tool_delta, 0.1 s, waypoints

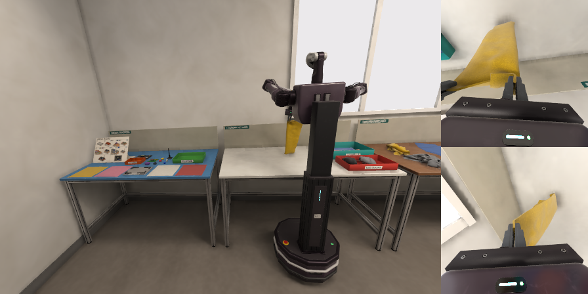R 835 315 1814, -13 74 66, -29 60 -74, 3. L 693 309 1829, 2 87 48, -96 -12 26, 5. Base. Camera 1512, -2 29 96, 100 6 0

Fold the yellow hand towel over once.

R504519499498503498497 L520499502498506499495 B500500500
